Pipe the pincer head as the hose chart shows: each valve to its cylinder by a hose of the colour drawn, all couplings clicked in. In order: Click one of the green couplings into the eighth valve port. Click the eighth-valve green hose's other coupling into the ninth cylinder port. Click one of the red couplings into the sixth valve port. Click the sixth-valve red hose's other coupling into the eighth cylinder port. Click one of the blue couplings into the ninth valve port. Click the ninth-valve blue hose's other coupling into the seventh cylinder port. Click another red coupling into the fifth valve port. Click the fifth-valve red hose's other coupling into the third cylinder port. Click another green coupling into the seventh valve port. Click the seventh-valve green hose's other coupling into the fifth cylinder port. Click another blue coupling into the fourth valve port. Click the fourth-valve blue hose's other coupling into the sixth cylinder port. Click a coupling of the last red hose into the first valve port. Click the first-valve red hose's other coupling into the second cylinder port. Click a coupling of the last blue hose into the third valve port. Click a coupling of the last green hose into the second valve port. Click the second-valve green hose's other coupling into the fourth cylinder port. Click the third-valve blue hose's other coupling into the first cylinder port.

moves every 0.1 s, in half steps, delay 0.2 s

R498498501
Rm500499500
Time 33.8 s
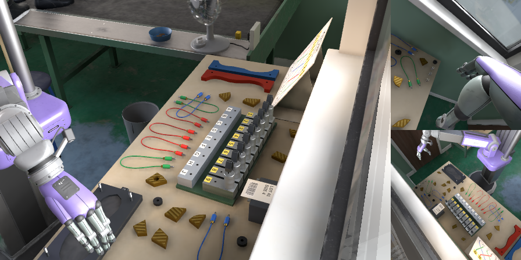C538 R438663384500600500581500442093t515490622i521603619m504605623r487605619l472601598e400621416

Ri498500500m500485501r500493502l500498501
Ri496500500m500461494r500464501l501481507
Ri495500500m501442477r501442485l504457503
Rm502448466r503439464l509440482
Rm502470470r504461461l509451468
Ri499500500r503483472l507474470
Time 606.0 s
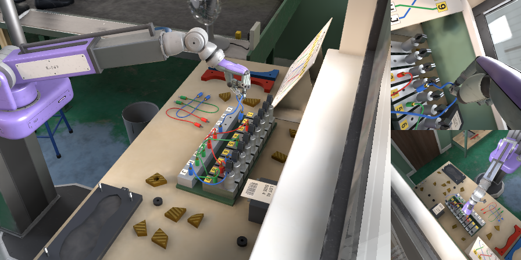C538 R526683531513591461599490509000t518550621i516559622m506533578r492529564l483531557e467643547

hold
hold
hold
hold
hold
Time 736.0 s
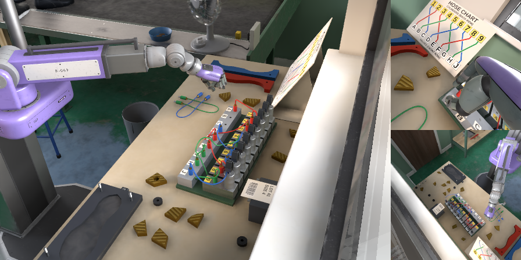C538 R507711590522595524597479490008t515528622i515567623m506536587r491531578l482532570e444670575

R451534544545538500500
R454538541543536500500
R458542540543536498500
R466542532539532499500
R473542527533528501500
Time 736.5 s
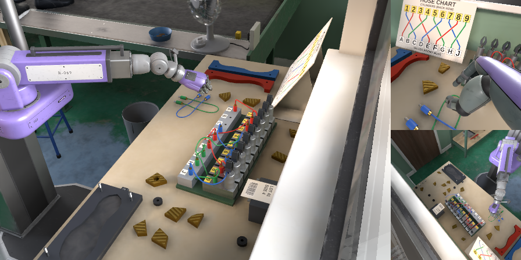C538 R496720602535581548588490453008t515528622i515567623m506536587r491531578l482532570e428681584

R484542518523520501500
R489540515514512499500
R495526507508506500500
hold
R498500498500500500500
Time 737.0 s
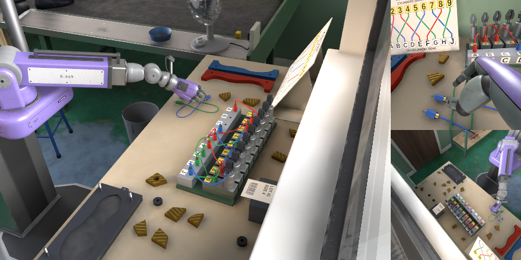C538 R492729607543570556579500439008t515528622i515567623m506536587r491531578l482532570e423691588

hold
hold
R512512518495502495500
R526526535491502490500
R530534540491502490500
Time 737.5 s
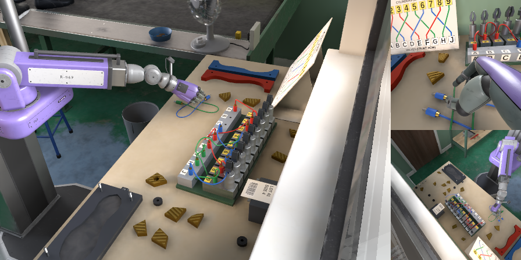C538 R493730608544571555579498439008t515528622i515567623m506536587r491531578l482532570e423692589

R521530530497500495500t500501500i500497500
R512526518i500498500
R507522511t500506499i501493499m500500499r500499498l501500499
R503520503t500501500i500499500m500501500r500500499l501500500
R500520500i500499500m500500501
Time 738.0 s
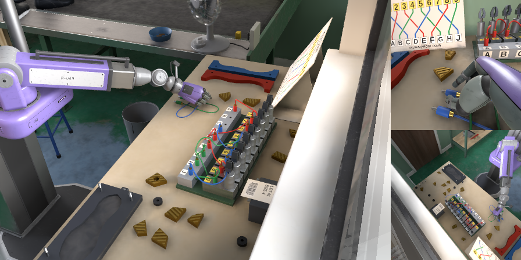C538 R499738615548570553579493439005t515530622i515564622m506536587r491531578l482532570e428700597

R500516498t498499501i500502500m500500501
Rt495497502i500498500
Rt495500501i500496499
Rt495501501i499500500
Rt495501501i500498500
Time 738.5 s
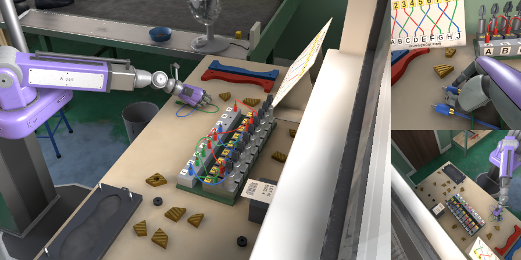C538 R498740615548570553579493439001t520534621i516563622m506536587r491532578l482532570e428702597

Rt495502501i499500500
Rt494502501i500497500
Rt494502500i500495499
Rt494499500i500498500
Rt495504498i501493498m500499498r500499498
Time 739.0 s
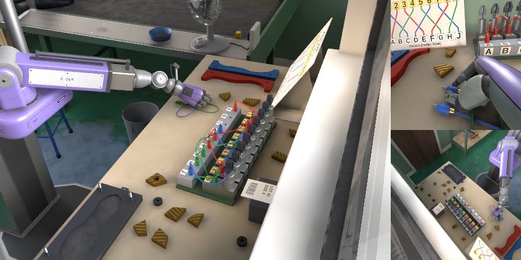C538 R498740615548570553579493439000t521536622i516563622m506536587r491532578l482532570e428702597

Rt495509496i501488497m500498496r500499496l501499497
Rt496511496i502486497m500498496
Rm500498496r500499496l502499496
Rm500498496r500499496l502500496
Rt496510497m500498496r500499496l502500496
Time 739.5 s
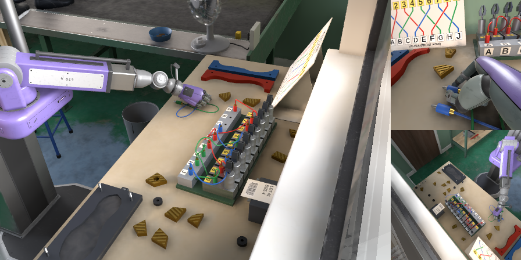C538 R499740615548570553579492439000t521538621i517561622m506534583r491530575l483531567e428702597

Rm501499496r500499496l501499496
Ri501487496m501499496r500499496l500499496
Rm500499496r500499496
R502504500m500499496r500499496l500500498
R502500500t496510496m500499496r500499496l501501498
R502496500
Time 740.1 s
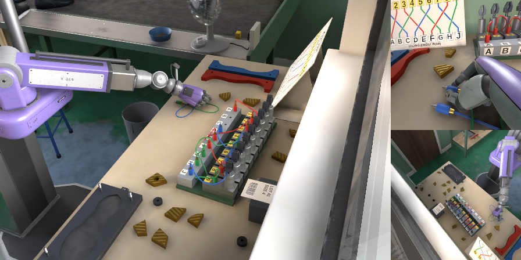C538 R498740615548570553579492439000t521538621i517562622m507532576r492529569l483530560e428702597

R500486500m500500497r500500496l500501499
R500468498
R500448492498500500500t498507498i501491498m500501498l500500499
R500434484494496499500t498504499i501494499r500501498l500500501
R504430472482488500500m500501502r500501499l501500503
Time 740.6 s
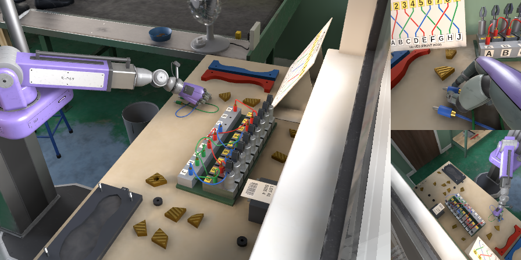C538 R499736615547571553579493439000t517537621i516561622m507532572r492528566l483531557e428697596

R506432464467480501500m500501503r500501501l500500504
R510442455455474502500m500501504
R512452452451470501500
R509468459461476501500
R503484477479486499500t500507498i501494499l501500502
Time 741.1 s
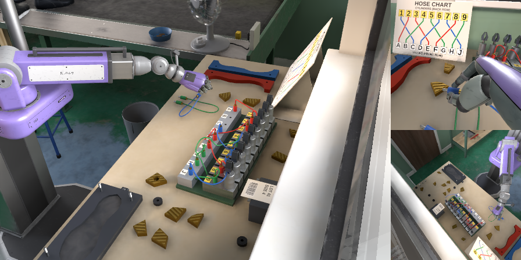C538 R500721607540583540587480454000t516535622i516561622m507533574r492529567l483531559e431682590

Rt500506498i500495499m500500499l501500501
Rm499500500l501500502
R498498500500502500500r499500499
Rm500500501r499500500
hold
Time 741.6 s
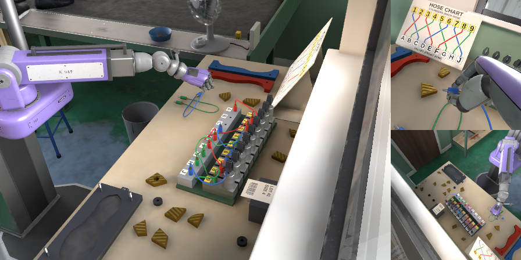C538 R501718602537587531590474465000t516535622i516560622m507533575r492529567l483531560e432680588

R501496494496498501500t501507498i501495499r500500499
R505488476480488501500i501494499r500500498
R509480459461476501500t500508497m500500499l501501500
R513478448451470501500r500500497
R512478446449470501500t500510496i501493498m500500498l501500499
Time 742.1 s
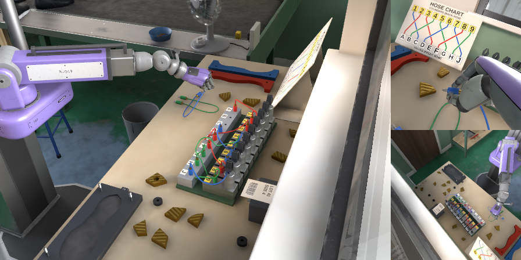C538 R502717599535590525592472472000t516535622i516560622m507533575r492529568l483530561e434678586

R512482446449470501500t500511496i501491498m500499497r500500496l501500499
R512484446449468501500t501512496i502489497m500499496l500500498
R514486444449468499500t501513495i502487496
R511488442449470499500t501514495i502485496r500500497
R511490440449470499500t501515494i502485496l501500500
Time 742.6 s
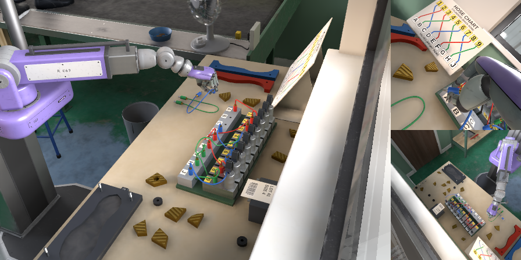C538 R505713585532595492595469511000t516536622i516561622m507532572r492529565l483531558e439672578

R511492440449470501500m500500499
R512494438449470501500l501500500
R512498438449472501500t501517493i502484495
R511506442453472501500
R511516448459476499500
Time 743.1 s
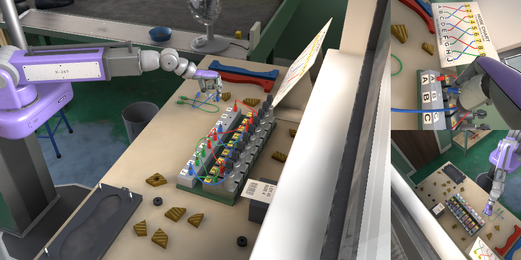C538 R510711567538582458586485549000t516536622i516559622m507532570r492529564l483531557e443671570

R514528454469482499500
R515538460482490500500t501515495i502487496
R514540472492496500500t500510497i501492498
R512536483t500509497i501493498m500500501l501500501
R506522492m500500502r499500500l501500502
